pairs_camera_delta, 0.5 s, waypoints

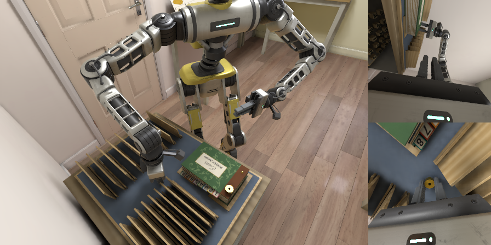R -86 194 678, 7 70 71, 21 69 -69, 23. L 210 -40 748, -87 38 -31, -2 -67 -75, 10. Base. Camera 642, -7 -70 -71

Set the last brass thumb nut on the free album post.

R: position x=+5 y=-55 z=-57 rotation rx=-1.7 ry=-14.0 rz=-14.4 grip=-23 | L: position x=+0 y=-1 z=+0 rotation rx=-0.4 ry=+0.1 rz=+0.0
